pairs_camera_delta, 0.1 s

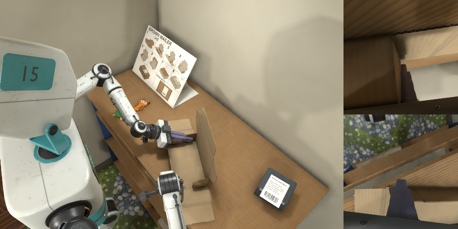R -8 327 952, 0 46 89, -14 -88 46, 0. L 84 116 1159, 88 20 42, -15 -74 66, 2. Base. Camera 979, 0 -66 -75

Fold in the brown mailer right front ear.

R: position x=+30 y=+0 z=-2 rotation rx=+0.0 ry=+0.0 rz=+0.0 | L: position x=+0 y=+1 z=+1 rotation rx=-0.1 ry=-0.2 rz=+0.1 grip=-2
